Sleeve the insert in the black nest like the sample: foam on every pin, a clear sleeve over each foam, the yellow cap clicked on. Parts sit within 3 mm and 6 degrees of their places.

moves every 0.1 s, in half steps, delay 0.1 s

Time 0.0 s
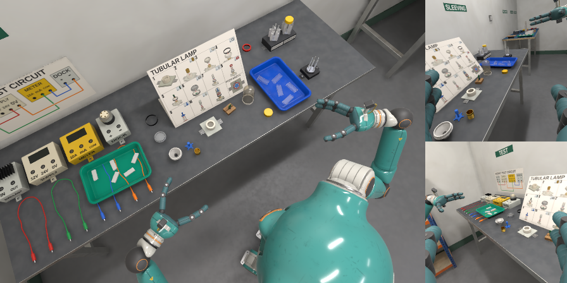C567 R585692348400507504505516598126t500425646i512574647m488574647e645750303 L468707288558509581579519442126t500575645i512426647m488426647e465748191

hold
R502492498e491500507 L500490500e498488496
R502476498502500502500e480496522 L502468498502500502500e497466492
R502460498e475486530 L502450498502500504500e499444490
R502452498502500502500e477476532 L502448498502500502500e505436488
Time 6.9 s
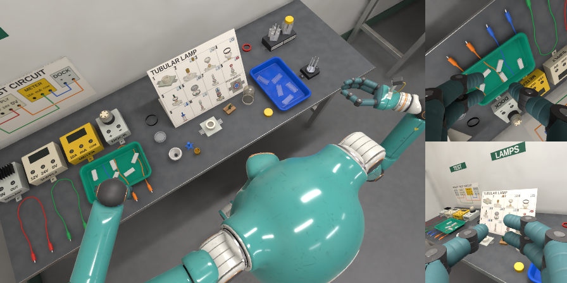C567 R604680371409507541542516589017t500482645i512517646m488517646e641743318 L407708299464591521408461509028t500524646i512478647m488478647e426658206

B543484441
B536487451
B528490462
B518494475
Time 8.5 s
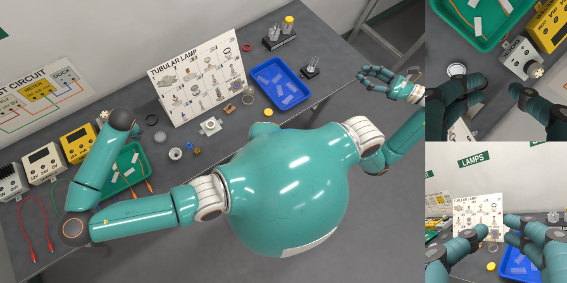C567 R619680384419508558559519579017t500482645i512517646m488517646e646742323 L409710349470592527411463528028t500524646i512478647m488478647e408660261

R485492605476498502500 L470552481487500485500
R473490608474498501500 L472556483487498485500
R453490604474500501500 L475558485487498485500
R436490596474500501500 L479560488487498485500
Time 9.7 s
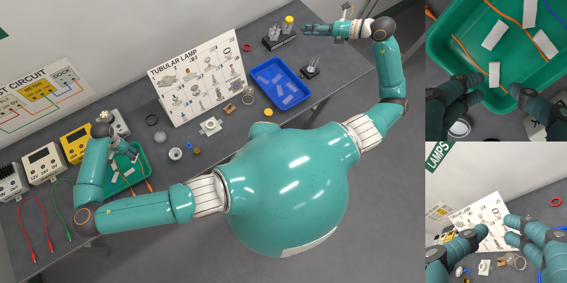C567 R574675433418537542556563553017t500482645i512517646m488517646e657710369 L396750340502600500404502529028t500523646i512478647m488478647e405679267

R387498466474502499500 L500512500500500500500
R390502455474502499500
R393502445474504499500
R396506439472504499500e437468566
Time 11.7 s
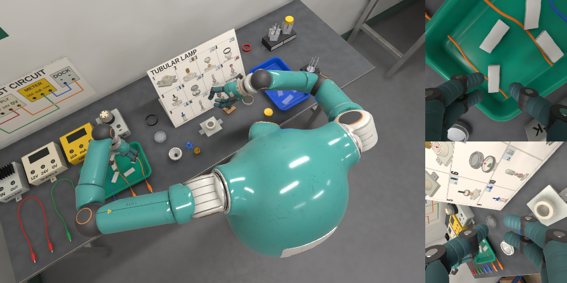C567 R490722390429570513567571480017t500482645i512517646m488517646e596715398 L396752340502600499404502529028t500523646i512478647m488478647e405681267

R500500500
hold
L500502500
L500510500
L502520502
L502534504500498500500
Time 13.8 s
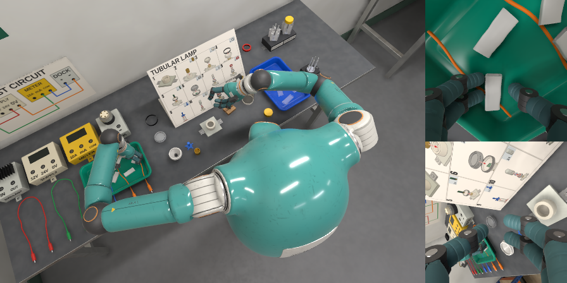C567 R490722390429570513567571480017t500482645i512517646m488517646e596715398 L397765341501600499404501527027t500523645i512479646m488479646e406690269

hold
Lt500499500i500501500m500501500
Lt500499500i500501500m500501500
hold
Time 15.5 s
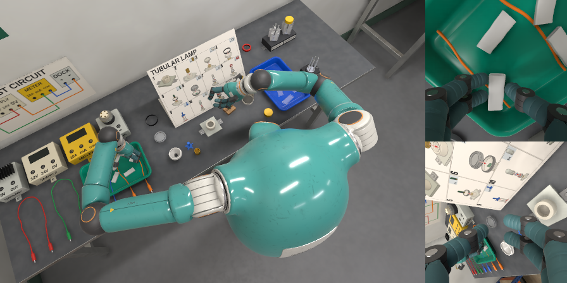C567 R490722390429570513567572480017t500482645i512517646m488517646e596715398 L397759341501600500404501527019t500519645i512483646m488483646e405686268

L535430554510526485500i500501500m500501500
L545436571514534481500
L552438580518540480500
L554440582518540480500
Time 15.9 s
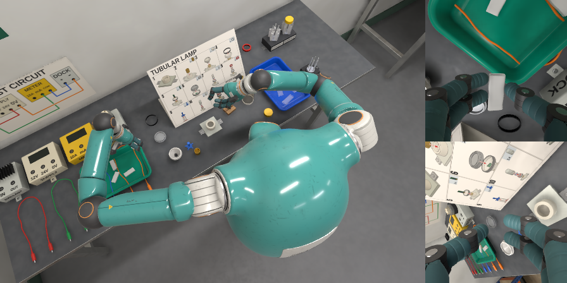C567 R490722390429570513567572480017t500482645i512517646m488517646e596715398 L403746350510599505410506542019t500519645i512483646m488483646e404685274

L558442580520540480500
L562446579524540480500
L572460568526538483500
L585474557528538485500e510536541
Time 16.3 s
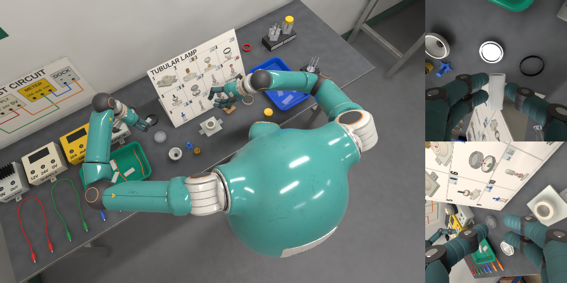C567 R490722390429570513567571480017t500482645i512517646m488517646e596715398 L418731370530594515431510572018t500519645i512483646m488483646e405690288

L598486546530538485500e513544529
L607496537532536485500e516548522
L609502533533534487500
L611504533533534487500
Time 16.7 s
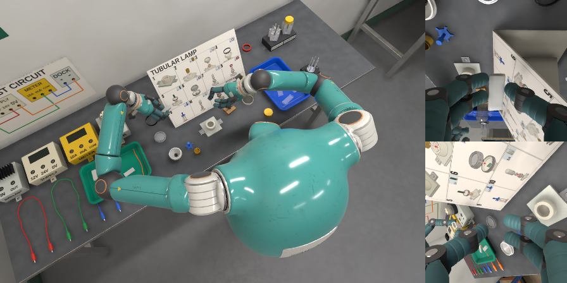C567 R490722390429570513567571480017t500482645i512517646m488517646e596715398 L437727380545586523453501588018t500519645i512483646m488483646e407699296

L609502533535532487500
L607504533535530489500
L594510530529524491500
L574514526521516492500
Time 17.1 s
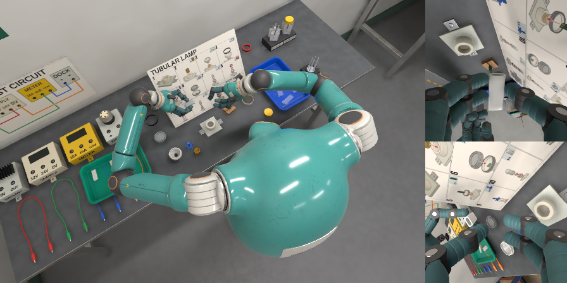C567 R490722390429570513567571480017t500482645i512517646m488517646e596715398 L465727388561573532478477595018t500519645i512483646m488483646e413710301

L547516517511508495500
L525512511504504498500
L510506505
hold
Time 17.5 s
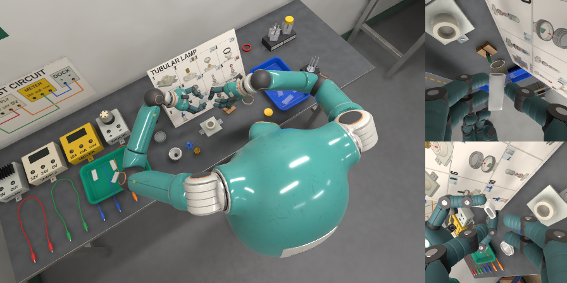C567 R490722390429570513567571480017t500482645i512517646m488517646e596715398 L477730392566567533485468594018t500519645i512483646m488483646e417716306

L500502500
hold
L500500500
hold
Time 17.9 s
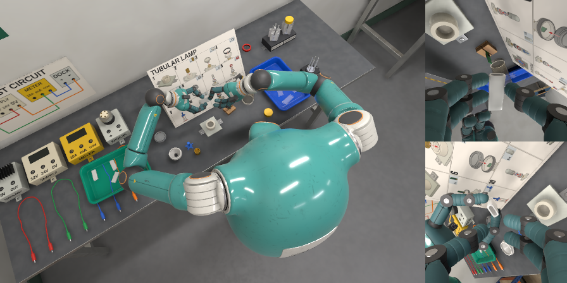C567 R490722390429570513567572480017t500482645i512517646m488517646e596715398 L477730392566567533485468594018t500519645i512483646m488483646e418716306

R498500502498500500500
R497502506498498500500
R495504510498496498500
R491508513498496498500
R487510511
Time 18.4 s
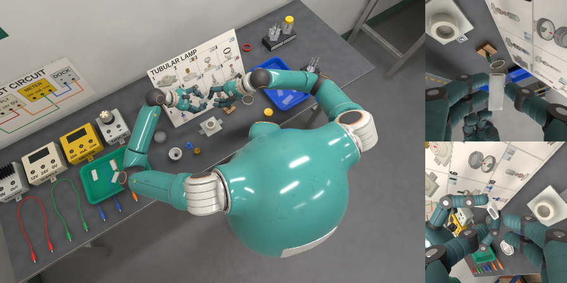C567 R490722391430570511568571480017t500482645i512517646m488517646e596715398 L477730392566567533485468594018t500519645i512483646m488483646e417716306

R483516506500498500500
R484516502
R488514501
R492508501
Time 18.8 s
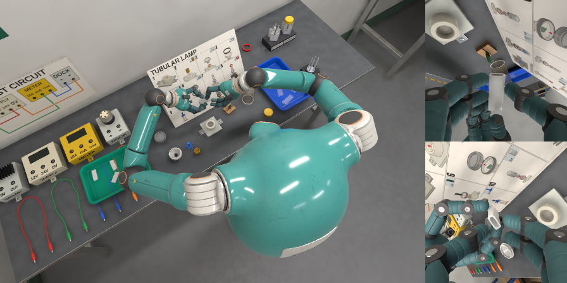C567 R486725392430571509568570481017t500482645i512517646m488517646e594715398 L477730392566567533485468594018t500519645i512483646m488483646e417716306

hold
hold
hold
R498500498504504500500t500502500i500499500m500499500
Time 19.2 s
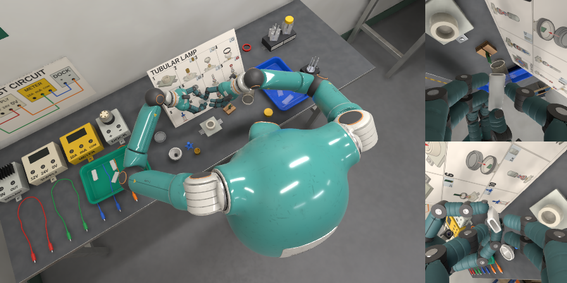C567 R485726393430571509568570481017t500482645i512517646m488517646e594716398 L477730392566567533485468594018t500519645i512483646m488483646e417716306

R498502498506506503500
R498502498504504502500t500505500i500495500m500495500
R500500500t500505500
Rt500505500i500495500m500495500
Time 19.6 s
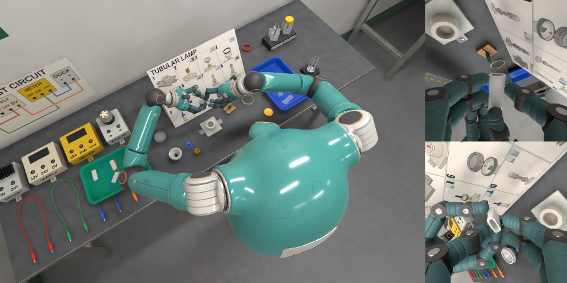C567 R485727392429570513567572481012t500485645i512514646m488514646e593717397 L477730392566567533485468594018t500519645i512483646m488483646e417716306

Rt500505500i500495500m500495500
Rt500505500i500495500m500495500
Rt500505500i500495500m500495500
Rt500499500i500500499m500495500
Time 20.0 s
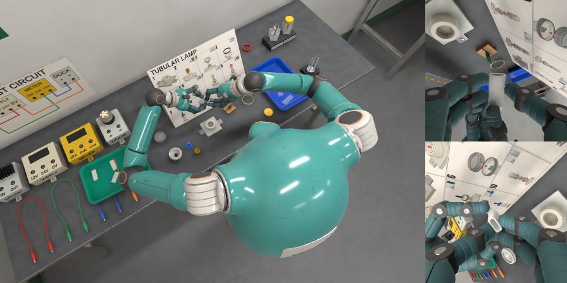C567 R485726392429569513567572481002t500490646i512511647m488509647e593717397 L477730392566567533485468594018t500519645i512483646m488483647e417716306

Rt500502499i500497499m500499500
hold
Rt500504498
Rt500504499
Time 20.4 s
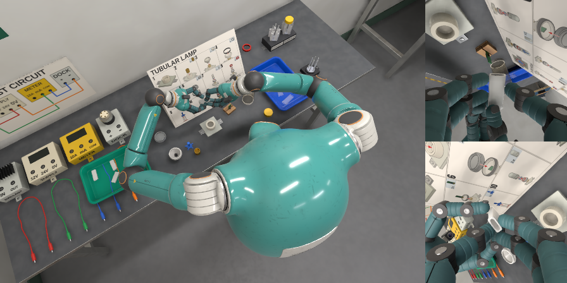C567 R485726392429569513567572481001t500491646i512510647m488507647e593717397 L477730392566567533485468594018t500519645i512483646m488483647e417716306

Rt500503499i500496499
hold
hold
hold
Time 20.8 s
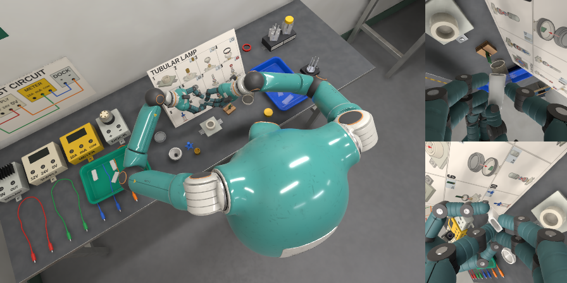C567 R485726392429570513567572481000t500491646i512510647m488507647e593717397 L477730392566567533485468594018t500519645i512483646m488483647e417716306

hold
Lt500502500i500498500m500498500
Lt500503500i500497500m500497500
hold
Lt500501500
L494496497
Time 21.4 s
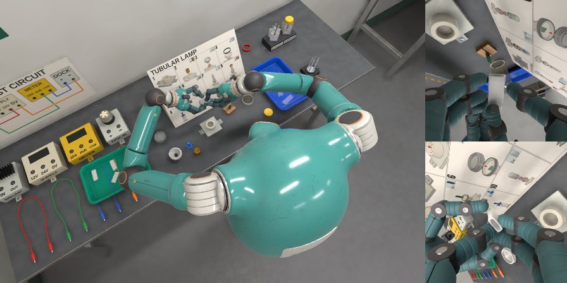C567 R485726392429569513567572481000t500491646i512510647m488507647e593717397 L477730392566567533485468594023t500521645i512481646m488481647e417716306

L487488493
R506496501 L473478485500498502500i500499500m500499500
R516490500 L456472477498498504500e484482480
R534484505500500496500 L441474472493496505500t500502500i500498500m500498500
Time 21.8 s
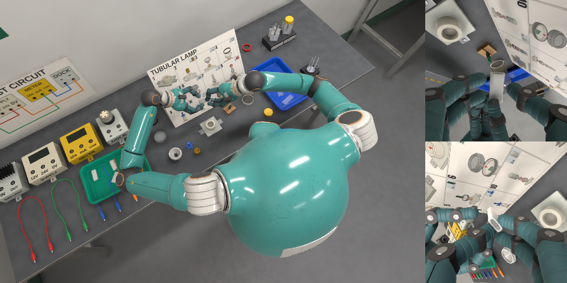C567 R485726393429569513567572481000t500491646i512510647m488507647e594717397 L474728391566567534485468593024t500521645i512480647m488480647e416714304

R557480518499500490500 L429484467487494507500i500498500m500498500
R577480532499500486500 L421490464485492511500
R594488544498500482500 L417496464483490512500
R601494550496500479500 L415500461480488514500
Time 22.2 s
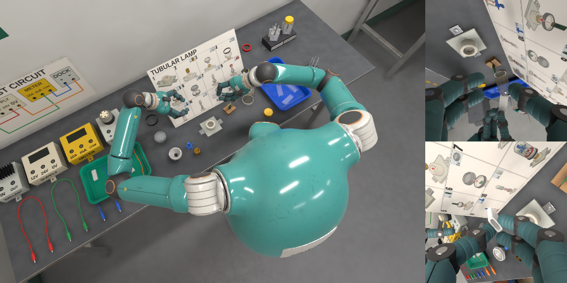C567 R500722397435575513572566480000t500491646i512510647m488507647e603712400 L456724383559575531482476595028t500523645i512478647m488478647e411707297

R603496553496498478500 L415502461480488514500
R603498555498498478500 L415500461482488514500
R603498555498500478500 L415498461484488515500
R605498555496500478500 L415500461484488515500
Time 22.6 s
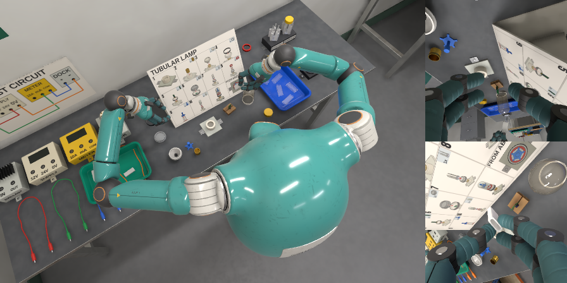C567 R524721409448585511582553479000t500491646i512510647m488507647e621703400 L437724374548584525475486596028t500523645i512478647m488478647e406697290

R603498555496500478500 L417502462482488514500
R603500555496500478500 L422508458484488515500e494474475
R603498553498500478500 L431516451486488517500e497478466
R603498553498500478500 L442528442486486517500
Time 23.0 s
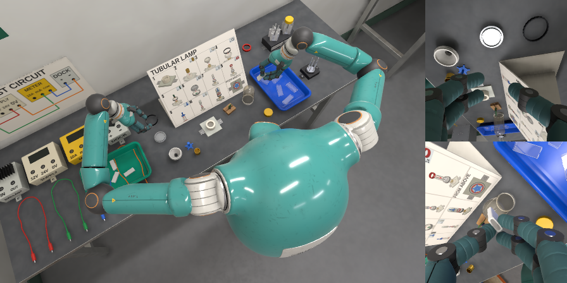C567 R548721421462592508590538478000t500491646i512510647m488507647e635694396 L419725365536591518467494594028t500523645i512478647m488478647e405690283

R603498555498500478500 L452538435486486517500
R605502555496500478500e532474483 L459546432486486517500
R605498555496500478500 L461546432488486517500
R603498555496498478500 L461548430488486517500
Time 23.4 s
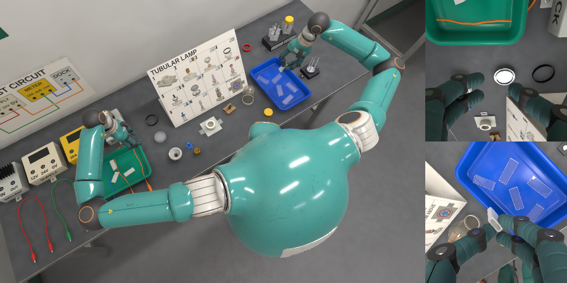C567 R572720432478597505595523477000t500491646i512510647m488507647e645686392 L407734351522597512457499590028t500523645i512478647m488478647e405685271

R603498555498498478500 L461548430486486517500
R603498555498500478500 L463546430486486517500
R601500554498500478500 L463548430488486517500
R588506545498500482500 L466548438490488515500e509492469
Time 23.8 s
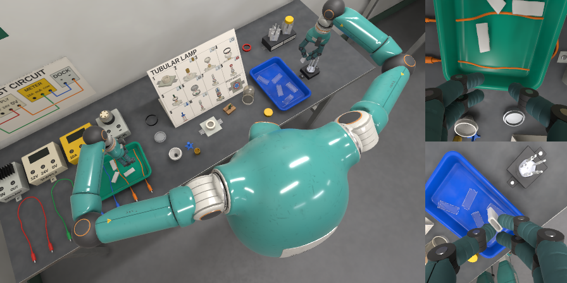C567 R595720444494600503597507478000t500491646i512510647m488507647e649680389 L398745335509599505447501585028t500523645i512478647m488478647e407678260

R569516535499500486500 L471548451491490511500e508508477
R544522525499500490500 L481544468493494507500
R521516512501500494500 L491530485
R506520503 L499524494
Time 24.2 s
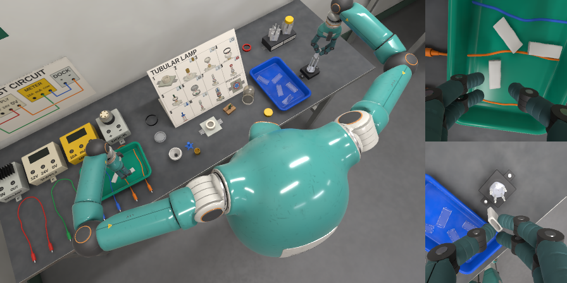C567 R609723450503600501598497478000t500491646i512510647m488507647e649679389 L393754325501600499442501582028t500523645i512478647m488478647e408678255

hold
hold
hold
R508508499503492494500 L500510498500496500500
R516516498505484490500 L498520498500494500500
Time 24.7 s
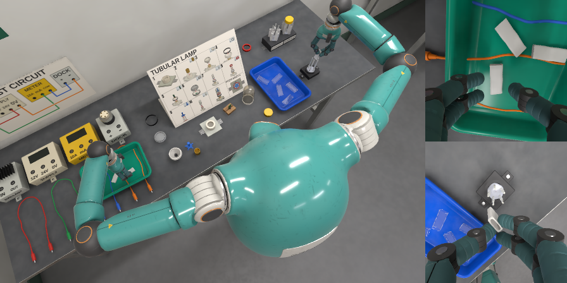C567 R610725450504600501598497478000t500491646i512510647m488507647e649679389 L393756325501600499442501582028t500523645i512478647m488478647e409680255

R520518498505482490500 L498530500500494502500
R520516498505482490500 L498534500500494502500
R512512499 L500528500500496500500
L498518500
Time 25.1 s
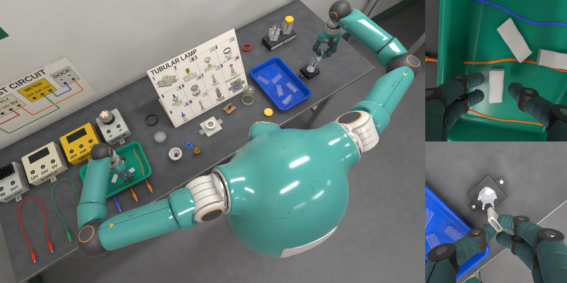C567 R614728450511599506599490491000t500491646i512510647m488507647e651679387 L392762325500600499439501579028t500523645i512478647m488478647e409684255

R500500500500500500500 L500512500
L500506500
hold
hold
R500502502500498500500
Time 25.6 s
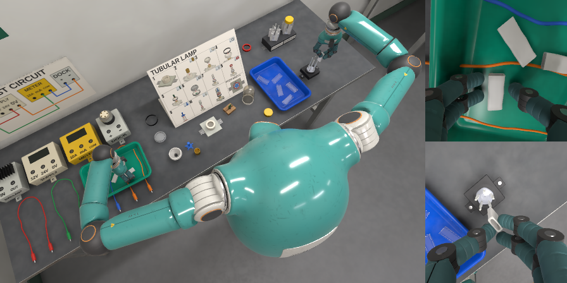C567 R614729450511599506599489492000t500491646i512510647m488507647e652679387 L392765325500600499438501579028t500523645i512478647m488478646e409686256

R500508502
R498514500502498498500
R498518500
R500522500
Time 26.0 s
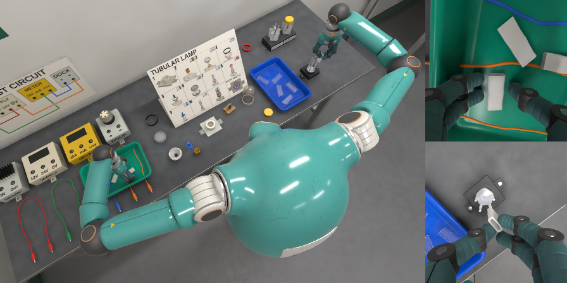C567 R614731450512599507599489493000t500491646i512510647m488507647e652680387 L392765325501600499438501579028t500523645i512478647m488478646e409686256

R500526500
R500526500 Lm500499500
R498520500
R500512500 Li500499500
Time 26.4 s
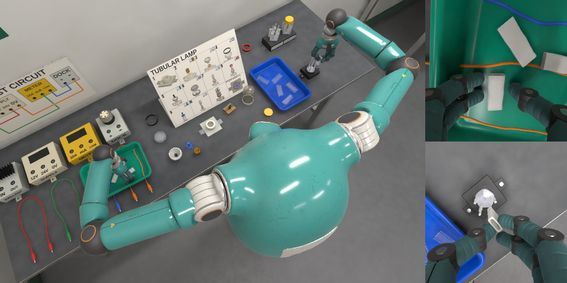C567 R614736450512599507599488493000t500491646i512510647m488507647e652682386 L392765325501600499438501579028t500523645i512478646m488478646e409686256

R500508500
hold
hold
hold
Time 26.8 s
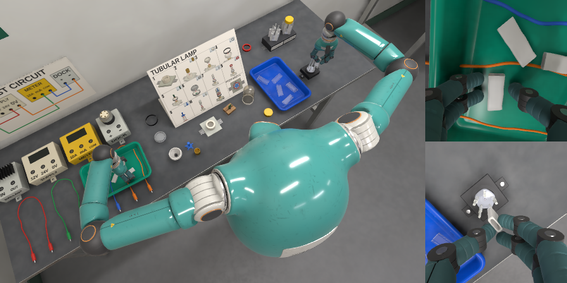C567 R614738450512599507599488493000t500491646i512510647m488507647e652683386 L392765325500600499438501579028t500523645i512478646m488478646e409686256

R500506500 Lt500495500i500504500m500504500
R500516500500498500500
R500528500500496500500 Li500505500m500504500
R502536500500492500500 Lt500499500i500501500m500501500
